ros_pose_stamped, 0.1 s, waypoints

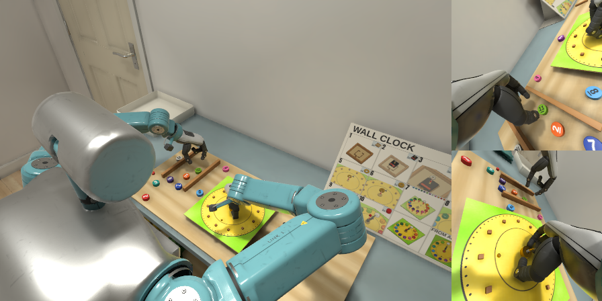R 476 -8 42, 0 -1 -100, 66 75 -1, 17, tips 17 24 107, 17 69 108, 7 43 73. L 557 234 81, 0 0 -100, -91 42 0, 21, tips 15 -22 124, 15 -72 126, 6 -44 74. Base. Camera -8 -421 801, 58 52 -62, 64 -77 -4
right_pose: {position: {x: 0.4758, y: -0.0082, z: 0.0416}, orientation: {x: 0.352, y: 0.936, z: -0.005, w: 0.003}}
right_gripper: {position: 0.0172}
right_thumb: {thumb_x: 0.0173, thumb_y: 0.0242, thumb_z: 0.1068}
right_index: {index_x: 0.0172, index_y: 0.0693, index_z: 0.1081}
right_middle: {middle_x: 0.0066, middle_y: 0.0434, middle_z: 0.0735}
left_pose: {position: {x: 0.5566, y: 0.2342, z: 0.0809}, orientation: {x: -0.540, y: 0.841, z: -0.001, w: 0.002}}
left_gripper: {position: 0.0209}
left_thumb: {thumb_x: 0.0152, thumb_y: -0.0220, thumb_z: 0.1240}
left_index: {index_x: 0.0151, index_y: -0.0719, index_z: 0.1258}
left_middle: {middle_x: 0.0065, middle_y: -0.0439, middle_z: 0.0745}
base: {forward: 0.0000, left: 0.0000, turn_left: 0.000}

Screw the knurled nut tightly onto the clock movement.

right_pose: {position: {x: 0.4777, y: -0.0067, z: 0.0423}, orientation: {x: 0.165, y: 0.986, z: -0.002, w: 0.001}}
right_gripper: {position: 0.0168}
right_thumb: {thumb_x: 0.0172, thumb_y: 0.0243, thumb_z: 0.1067}
right_index: {index_x: 0.0171, index_y: 0.0687, index_z: 0.1081}
right_middle: {middle_x: 0.0066, middle_y: 0.0435, middle_z: 0.0739}
left_pose: {position: {x: 0.5566, y: 0.2347, z: 0.0810}, orientation: {x: -0.535, y: 0.845, z: 0.000, w: 0.001}}
left_gripper: {position: 0.0216}
left_thumb: {thumb_x: 0.0149, thumb_y: -0.0212, thumb_z: 0.1242}
left_index: {index_x: 0.0154, index_y: -0.0724, index_z: 0.1253}
left_middle: {middle_x: 0.0064, middle_y: -0.0430, middle_z: 0.0741}
base: {forward: 0.0005, left: 0.0004, turn_left: 0.000}
